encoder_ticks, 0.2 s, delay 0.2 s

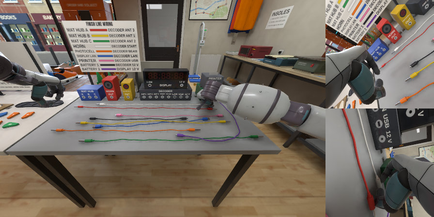R joints 116 49 -82 98 28 -73 26, 920 -317 11, 28 -60 -75, 94 33 9, 8, tips 24 38 133, 26 78 135, 9 54 92. L joints 146 83 -95 117 63 -74 32, 700 496 150, 10 27 -96, -100 1 -10, 5, tips 24 -40 133, 26 -77 135, 9 -54 93. Torso joints 277. Base. Head 0 33. Camera 267 0 396, 84 0 -55, 0 -100 0
3369,2603,1110,3168,2368,1220,2342,8,24,38,133,26,78,135,9,54,92,3707,2988,966,3385,2765,1207,2416,5,24,-40,133,26,-77,135,9,-54,93,277,0,0,2048,2048,2424

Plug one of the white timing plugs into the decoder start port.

3367,2555,1114,3155,2340,1059,2434,6,24,39,133,26,77,136,9,54,92,3707,2988,966,3385,2765,1208,2416,6,24,-39,133,27,-77,136,9,-54,93,277,0,0,2048,2048,2424
